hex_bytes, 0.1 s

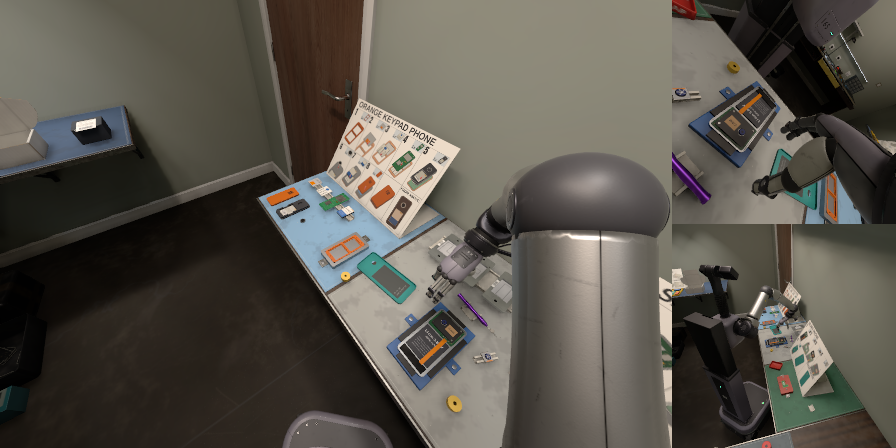R 251 499 265, -1 100 1, -86 0 -52, 70, tips 13 -2 104, 20 81 105, 5 81 105, -8 34 55. Base. Camera 588, 0 73 68, 100 0 0

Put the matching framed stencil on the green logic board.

75E75B8128108099C421B800800800800800800800800800800800800800800800
